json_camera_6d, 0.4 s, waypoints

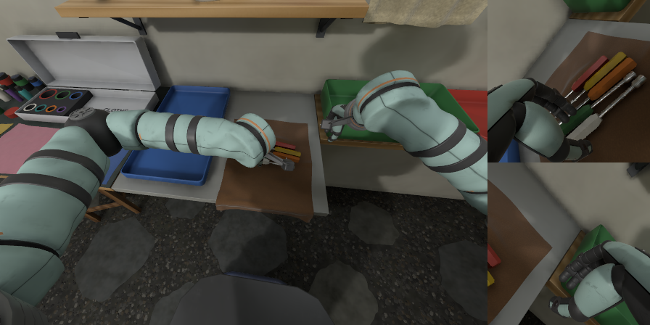R 232 -77 474, 4 55 84, 13 -83 54, 20, tips 13 23 104, 18 56 105, 4 56 105. L 50 -17 497, 4 55 83, -24 81 -53, 34, tips 13 -16 105, 18 -63 106, 4 -62 105. Base. Head 9 41. Camera 454, -4 -55 -83
{"right": {"position": [0.232, -0.077, 0.474], "rotation": [-0.990, -0.088, 0.107, 0.132, -0.832, 0.539], "gripper": 0.020, "thumb": [0.013, 0.023, 0.104], "index": [0.018, 0.056, 0.105], "middle": [0.004, 0.056, 0.105]}, "left": {"position": [0.050, -0.017, 0.497], "rotation": [0.970, 0.182, -0.163, -0.242, 0.814, -0.528], "gripper": 0.034, "thumb": [0.013, -0.016, 0.105], "index": [0.018, -0.063, 0.106], "middle": [0.004, -0.062, 0.105]}, "base": [0.000, 0.000, 0.000], "head": [0.149, 0.719]}

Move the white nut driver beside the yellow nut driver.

{"right": {"position": [0.232, -0.077, 0.474], "rotation": [-0.990, -0.088, 0.107, 0.132, -0.832, 0.539], "gripper": 0.020, "thumb": [0.013, 0.023, 0.104], "index": [0.018, 0.056, 0.105], "middle": [0.004, 0.056, 0.105]}, "left": {"position": [0.049, -0.003, 0.513], "rotation": [0.969, 0.179, -0.167, -0.241, 0.820, -0.520], "gripper": 0.034, "thumb": [0.013, -0.016, 0.105], "index": [0.018, -0.063, 0.106], "middle": [0.004, -0.062, 0.105]}, "base": [0.000, 0.000, 0.000], "head": [0.147, 0.720]}
